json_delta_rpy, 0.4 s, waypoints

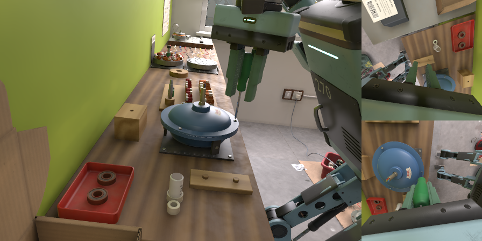R 338 -34 213, 0 1 -100, -96 -27 0, 27. L 399 268 258, 1 -1 -100, 87 -50 1, 22. Base. Camera 484 689 387, 1 -91 -42, -99 -5 9

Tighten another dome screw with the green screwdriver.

{"right": {"position": {"x": -0.4, "y": 0.8, "z": 17.6}, "rotation": {"roll": -0.1, "pitch": 0.0, "yaw": 44.5}, "grip": 0.00}, "left": {"position": {"x": 0.0, "y": -0.3, "z": -0.1}}}
